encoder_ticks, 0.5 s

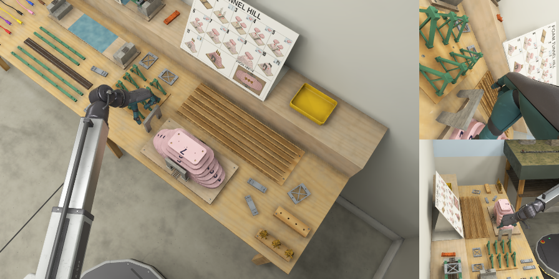R joints -36 87 275 -43 -69 29, 775 372 111, 4 -50 -87, 99 11 -2, 74, tips 15 -19 118, 16 103 119, 6 37 87, -9 31 78, -18 32 70. Torso joints 693. Base. Camera 463 -206 1386, 27 23 -93, 66 -75 0
1636,3037,275,1557,1257,2376,74,15,-19,118,16,103,119,6,37,87,-9,31,78,-18,32,70,693,0,0,2048

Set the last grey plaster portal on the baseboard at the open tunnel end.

1637,3016,275,1550,1277,2395,74,15,-19,118,16,103,119,6,37,87,-9,32,78,-18,32,70,693,0,0,2048
